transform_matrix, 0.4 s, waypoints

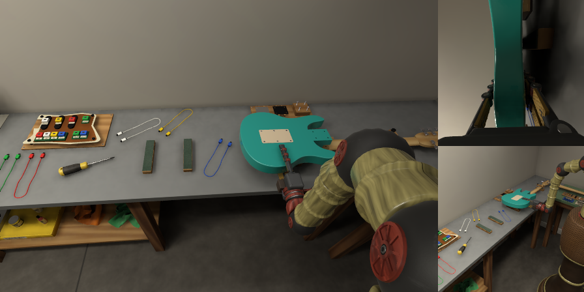R 702 -168 85, 100 0 -6, -6 1 -100, 44. Base. Camera 162 131 832, 62 -6 -78, -7 -100 3
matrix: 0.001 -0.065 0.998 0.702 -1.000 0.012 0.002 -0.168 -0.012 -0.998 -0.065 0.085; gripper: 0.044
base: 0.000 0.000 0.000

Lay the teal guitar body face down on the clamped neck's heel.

matrix: 0.010 -0.020 1.000 0.701 -1.000 -0.008 0.010 -0.168 0.008 -1.000 -0.020 0.081; gripper: 0.034
